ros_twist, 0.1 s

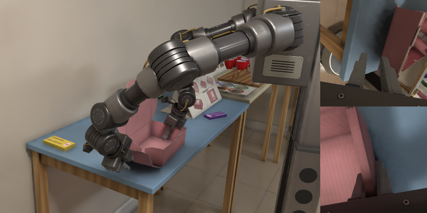R 441 -29 20, 37 -8 -93, -22 -97 0, 10. L 500 338 70, -16 -70 -70, -16 -68 72, 23. Base. Camera 203 1336 629, 18 -93 -33, -98 -21 5

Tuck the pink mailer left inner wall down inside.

right_twist: {linear: {x: 0.000, y: 0.000, z: 0.000}, angular: {x: 0.00, y: 0.00, z: 0.00}}
right_gripper: {position: 0.009}
left_twist: {linear: {x: 0.002, y: 0.004, z: -0.001}, angular: {x: 0.00, y: 0.00, z: 0.00}}
left_gripper: {position: 0.021}
cmd_vel: {linear: {x: 0.000, y: 0.000}, angular: {z: 0.00}}
